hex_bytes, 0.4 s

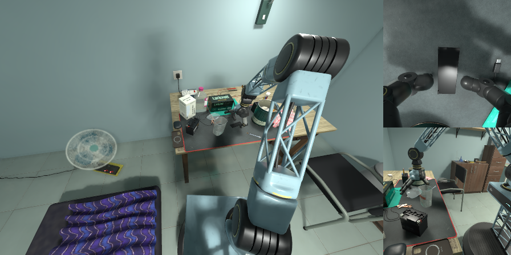R 357 722 699, -1 100 2, -38 -2 93, 41, tips 0 -33 158, 30 124 157, 0 31 160, -30 125 157. Base. Head 2 48. Camera 1498, 0 74 67, 100 0 0

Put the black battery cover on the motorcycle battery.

7EA80A8AE7F17DC7E4BE38007F780A80080E80280080980A8008067F1800800800800800
